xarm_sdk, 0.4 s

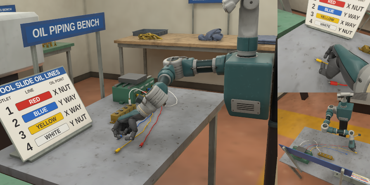R 475 259 44, 4 45 -89, 100 -7 1, 8, tips 17 30 107, 18 64 108, 7 43 74, -10 40 66, -21 39 59. Base. Camera -113 1278 619, 42 -85 -31, -90 -43 -5
arm.set_servo_cartesian([475.2, 259.2, 43.7, 179.4, -26.7, 86.1])
arm.set_gripper_position(75)
arm.move_thumb(17.1, 30.3, 106.5)
arm.move_index(17.8, 64.0, 107.9)
arm.move_middle(6.6, 43.4, 73.8)
arm.move_ring(-9.6, 40.0, 65.8)
arm.move_little(-20.9, 39.4, 59.2)
base.move(0.0, 0.0, 0.0)

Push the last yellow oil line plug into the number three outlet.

arm.set_servo_cartesian([472.6, 263.2, 42.7, 179.4, -27.8, 85.7])
arm.set_gripper_position(70)
arm.move_index(17.1, 64.1, 108.1)
arm.move_middle(6.5, 43.5, 73.9)
arm.move_ring(-9.7, 39.9, 65.7)
arm.move_little(-21.5, 39.5, 58.5)
